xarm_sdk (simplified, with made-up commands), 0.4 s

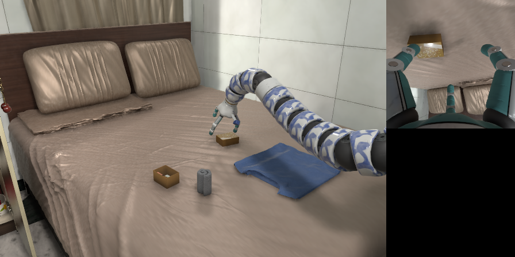R 935 -494 119, 44 -18 -88, 82 49 31, 127, tips 0 -71 146, 61 36 146, -62 36 147. Camera 241 712 668, 53 -76 -38, -82 -57 -2
arm.set_servo_cartesian([935.4, -494.3, 118.5, 160.9, 21.3, 113.5])
arm.set_gripper_position(758)
arm.move_thumb(0.0, -71.5, 146.4)
arm.move_index(61.3, 35.7, 146.4)
arm.move_middle(-61.9, 35.8, 146.5)

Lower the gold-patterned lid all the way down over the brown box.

arm.set_servo_cartesian([930.0, -563.8, 110.1, 164.0, 25.2, 115.6])
arm.set_gripper_position(759)
arm.move_thumb(0.0, -71.5, 146.2)
arm.move_index(61.6, 35.9, 146.3)
arm.move_middle(-62.4, 35.6, 146.8)
